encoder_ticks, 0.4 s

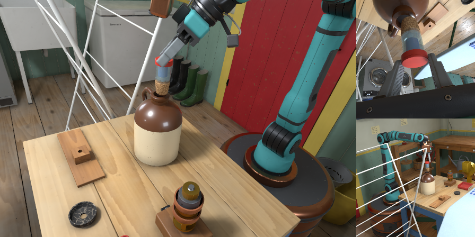R joints -4 -5 97 -26 62 49, 707 -36 1082, 48 -35 -81, 60 80 1, 41. Camera 975 408 1263, -49 -67 -56, -84 54 10
1998,1987,3153,1754,2748,2604,41

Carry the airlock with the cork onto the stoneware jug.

2010,1983,3174,1754,2726,2601,31
